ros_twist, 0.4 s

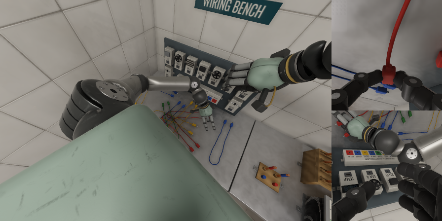R 455 117 1302, 22 53 -82, -56 75 34, 27, tips 0 -23 145, 23 21 146, 0 21 146, -23 21 146. L 565 145 904, 31 -40 -86, 75 66 -3, 10, tips 0 17 144, 23 -82 144, 0 -11 146, -23 -82 144. Base. Camera 100 55 1571, 35 42 -84, 77 -64 0

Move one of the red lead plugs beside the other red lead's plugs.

right_twist: {linear: {x: 0.000, y: 0.000, z: 0.000}, angular: {x: 0.00, y: 0.00, z: 0.00}}
right_gripper: {position: 0.027}
right_thumb: {thumb_x: 0.000, thumb_y: 0.000, thumb_z: 0.000}
right_index: {index_x: 0.000, index_y: 0.000, index_z: 0.000}
right_middle: {middle_x: 0.000, middle_y: 0.000, middle_z: 0.000}
right_ring: {ring_x: 0.000, ring_y: 0.000, ring_z: 0.000}
left_twist: {linear: {x: -0.196, y: -0.106, z: 0.004}, angular: {x: 0.00, y: -0.01, z: -1.17}}
left_gripper: {position: 0.000}
left_thumb: {thumb_x: 0.000, thumb_y: -0.007, thumb_z: -0.003}
left_index: {index_x: 0.000, index_y: 0.000, index_z: 0.000}
left_middle: {middle_x: 0.000, middle_y: 0.007, middle_z: -0.007}
left_ring: {ring_x: 0.000, ring_y: 0.000, ring_z: 0.000}
cmd_vel: {linear: {x: 0.000, y: 0.000}, angular: {z: 0.000}}
